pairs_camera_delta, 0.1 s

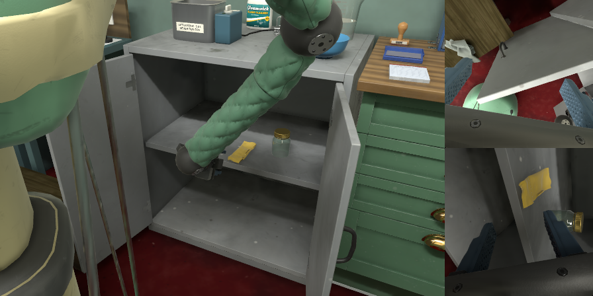R -9 47 1228, 39 6 92, 22 -97 -3, 60. L -515 -366 1107, 0 87 49, 94 -16 29, 110. Camera 1158, 0 -87 -49

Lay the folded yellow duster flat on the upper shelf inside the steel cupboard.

R: position x=-10 y=+1 z=-23 rotation rx=+0.1 ry=+0.0 rz=-0.1 grip=+3 | L: position x=+0 y=+0 z=+0
